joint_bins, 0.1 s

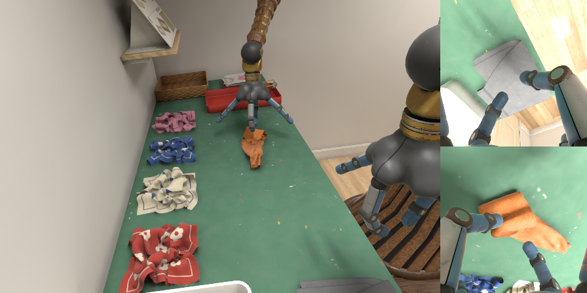R joints 43 79 -122 99 74 -52 -11, 633 -161 78, 5 17 -99, 28 94 17, 53, tips 0 -37 179, 146 0 157, 0 36 179, -146 0 157. L joints 94 65 -93 113 66 -97 33, 502 555 239, 0 0 -100, -97 -24 0, 35, tips 0 27 179, 146 0 157, 0 -27 179, -146 0 158. Torso joints 478. Base. Camera 788 893 644, -1 -85 -52, -99 7 -10

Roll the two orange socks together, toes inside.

131 129 127 130 128 128 126 70 128 128 128 128 128 128 128 128 128 128 128 128 128 128 128 128 128 128 128 46 128 128 128 128 128 128 128 128 128 128 128 128 128 128 128 128
